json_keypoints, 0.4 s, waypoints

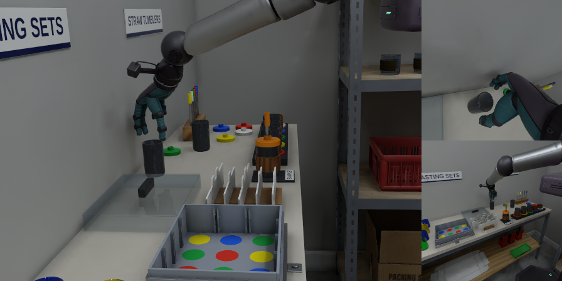R 715 116 111, 0 0 -100, 75 -66 0, 75, tips 15 2 125, 24 92 126, 6 92 125, -10 41 66, -21 39 59. Base. Camera 374 1251 385, 16 -95 -25, -99 -16 -5
{"arm": {"points": [714.7, 116.4, 230.6, 679.4, 147.5, 110.5, 750.7, 84.9, 110.8], "thumb": [15.0, 1.9, 124.6], "index": [24.1, 91.9, 125.6], "middle": [5.7, 91.7, 125.3], "ring": [-9.8, 40.5, 66.1], "little": [-21.0, 39.3, 59.5]}, "base": [0.0, 0.0, 0.000]}

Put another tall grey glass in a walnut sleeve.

{"arm": {"points": [714.2, 114.4, 230.3, 678.9, 145.7, 110.1, 750.4, 82.9, 110.5], "thumb": [15.0, 2.1, 124.6], "index": [24.1, 92.0, 125.6], "ring": [-9.9, 40.6, 65.6], "little": [-20.7, 39.3, 59.4]}, "base": [0.0, 0.1, 0.000]}
